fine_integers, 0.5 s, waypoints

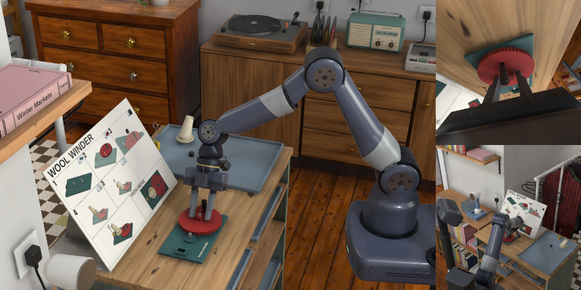R 585 122 42, 12 49 -87, -97 23 0, 34. Base. Camera 389 1437 1039, 10 -86 -51, -99 -10 -1
58472,12170,4206,-16681,21171,4470,3426,0,0,0

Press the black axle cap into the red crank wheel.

58147,5475,12894,-13822,23832,2041,3426,-3,-7,0
